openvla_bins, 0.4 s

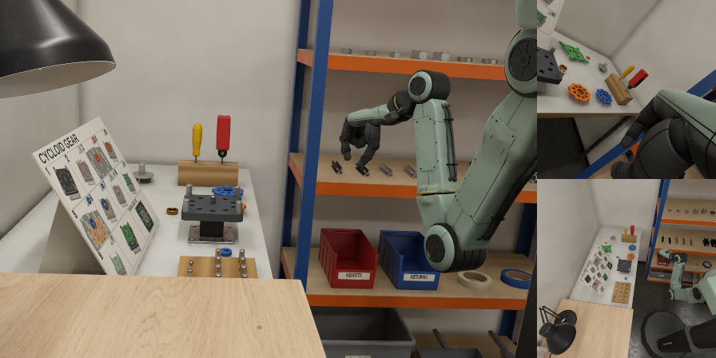R 214 -52 1343, -16 86 49, -66 -46 59, 10, tips 19 35 149, 21 77 150, 8 52 90, -13 48 80. Base. Camera 487, 7 -96 -26

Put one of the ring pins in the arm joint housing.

71 158 94 116 99 114 23 128 128 128 128 128 128 128 128 128 128 128 128 128 128 128
